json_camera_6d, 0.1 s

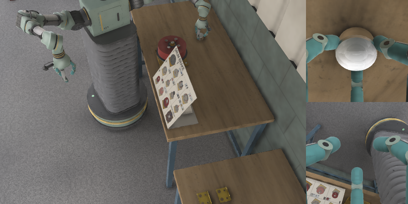R -468 -143 1611, 1 61 79, -16 -78 60, 50, tips 0 -33 147, 28 16 147, -28 17 146. L 356 -506 2255, 0 61 80, -47 70 -54, 49, tips 0 31 147, 29 -17 146, -28 -16 146. Base. Camera 1518, 0 -61 -80
{"right": {"position": [-0.468, -0.143, 1.611], "rotation": [-0.987, 0.132, -0.091, -0.160, -0.782, 0.602], "gripper": 0.050, "thumb": [0.000, -0.033, 0.147], "index": [0.028, 0.016, 0.147], "middle": [-0.028, 0.017, 0.146]}, "left": {"position": [0.356, -0.506, 2.255], "rotation": [0.884, 0.371, -0.283, -0.467, 0.704, -0.536], "gripper": 0.049, "thumb": [0.000, 0.031, 0.147], "index": [0.029, -0.017, 0.146], "middle": [-0.028, -0.016, 0.146]}, "base": [0.000, 0.000, 0.000]}

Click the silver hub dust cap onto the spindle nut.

{"right": {"position": [-0.468, -0.143, 1.611], "rotation": [-0.987, 0.133, -0.090, -0.160, -0.782, 0.603], "gripper": 0.050, "thumb": [0.000, -0.034, 0.147], "index": [0.029, 0.016, 0.147], "middle": [-0.028, 0.017, 0.147]}, "left": {"position": [0.355, -0.507, 2.253], "rotation": [0.884, 0.371, -0.283, -0.467, 0.703, -0.536], "gripper": 0.034, "thumb": [0.000, 0.005, 0.135], "index": [-0.004, 0.003, 0.128], "middle": [0.004, 0.002, 0.128]}, "base": [0.000, 0.000, 0.000]}
